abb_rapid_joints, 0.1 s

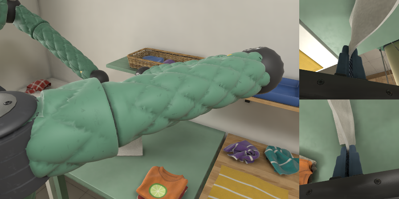R joints 96 35 -113 106 -82 64 -58, 719 -63 997, -10 14 -99, 82 57 -1, 3. L joints 105 31 -126 119 -86 71 -145, 598 114 985, -13 20 -97, -74 -67 -4, 3. Torso joints 797. Base. Camera -31 -546 1558, 77 43 -46, 50 -87 3
T_ROB_R: MoveAbsJ [96.1,34.5,-112.9,105.7,-81.8,64.4,-57.7], vmax, fine, tool0;
T_ROB_R: g_MoveTo 2.9;
T_ROB_L: MoveAbsJ [105.3,30.9,-126.5,119.5,-85.7,71.3,-145.1], vmax, fine, tool0;
T_ROB_L: g_MoveTo 3.0;
Set_torso [797.4];
Set_base [0.0,0.0,0.0];

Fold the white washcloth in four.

T_ROB_R: MoveAbsJ [95.1,32.7,-113.6,103.2,-82.0,63.3,-58.5], vmax, fine, tool0;
T_ROB_R: g_MoveTo 0.2;
T_ROB_L: MoveAbsJ [104.2,31.1,-127.2,117.7,-86.9,70.7,-146.6], vmax, fine, tool0;
T_ROB_L: g_MoveTo 0.3;
Set_torso [799.6];
Set_base [-0.1,-0.1,0.0];
